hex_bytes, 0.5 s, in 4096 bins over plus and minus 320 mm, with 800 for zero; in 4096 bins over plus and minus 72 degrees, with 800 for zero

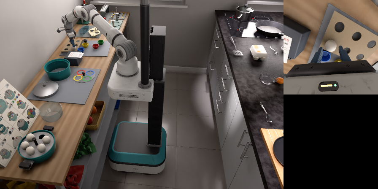R -618 1021 1855, 1 100 0, -47 0 88, 51. Base. Camera 1106, -1 66 75, 100 1 0

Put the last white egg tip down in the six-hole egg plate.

8087FF8B98008008008A5800800800
